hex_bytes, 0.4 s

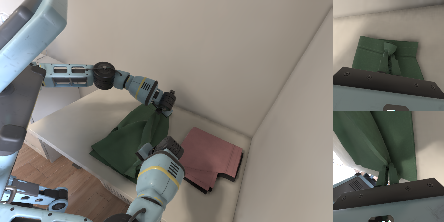R -39 635 442, -54 81 22, 71 58 -41, 7. L 39 639 822, -12 78 62, 77 47 -44, 7. Base. Camera 1509, 8 61 79, 99 -13 0

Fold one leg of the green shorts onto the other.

8007FD7F8800800800B478037FB7F5800800800B64800800800
